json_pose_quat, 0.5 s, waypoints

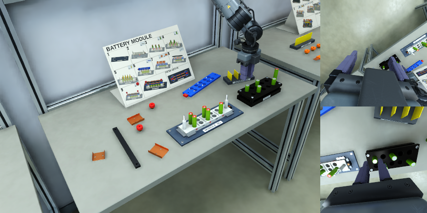R 117 -319 121, 0 1 -100, -78 62 1, 28. L 318 -39 348, 0 0 -100, 0 -100 0, 94. Base. Camera 1215 -317 747, -75 -30 -59, -31 95 -8
{"right": {"position": [0.117, -0.319, 0.121], "rotation": [0.000, 0.434, -0.901, -0.004], "gripper": 0.028}, "left": {"position": [0.318, -0.039, 0.348], "rotation": [0.000, -1.000, 0.000, 0.000], "gripper": 0.094}, "base": [0.000, 0.000, 0.000]}

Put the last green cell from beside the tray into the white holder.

{"right": {"position": [-0.037, -0.209, 0.123], "rotation": [-0.001, 0.434, -0.901, -0.005]}}
